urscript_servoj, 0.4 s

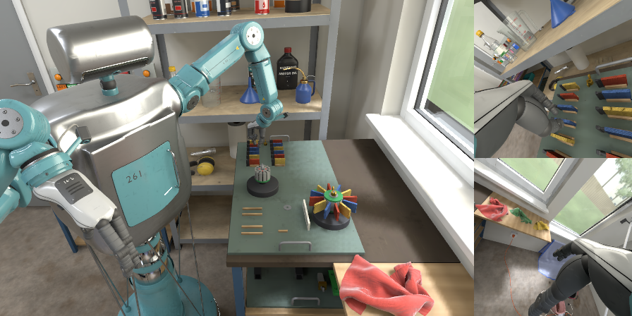R joints 81 58 -30 135 79 -116 60, 390 -266 1178, 0 0 -100, 100 0 0, 96, tips 15 -12 123, 21 106 124, 4 106 125. L joints -18 125 -48 114 -75 49 -9, 121 583 887, 1 0 -100, 97 -23 1, 3, tips 15 -33 124, 16 -59 125, 6 -43 74. Torso joints 317. Base. Camera 770 -412 1541, -52 68 -52, 81 58 -6
servoj([1.4084, 1.0088, -0.5216, 2.3532, 1.3791, -2.0161, 1.0547]) # right
rq_move(0) # right
set_thumb([0.015, -0.012, 0.123]) # right
set_index([0.021, 0.106, 0.124]) # right
set_middle([0.004, 0.106, 0.125]) # right
servoj([-0.3113, 2.1812, -0.8423, 1.9820, -1.3049, 0.8538, -0.1548]) # left
rq_move(246) # left
set_thumb([0.015, -0.033, 0.124]) # left
set_index([0.016, -0.059, 0.125]) # left
set_middle([0.006, -0.043, 0.074]) # left
set_torso([0.317])
set_base([0.000, 0.000, 0.0000])

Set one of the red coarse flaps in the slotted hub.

servoj([1.4061, 1.0098, -0.5219, 2.3542, 1.3777, -2.0144, 1.0545]) # right
servoj([-0.4037, 2.2046, -0.9865, 2.0767, -1.9471, 0.6044, -0.0235]) # left
rq_move(241) # left
set_thumb([0.015, -0.032, 0.124]) # left
set_index([0.015, -0.061, 0.125]) # left
set_base([0.000, 0.000, 0.0001])
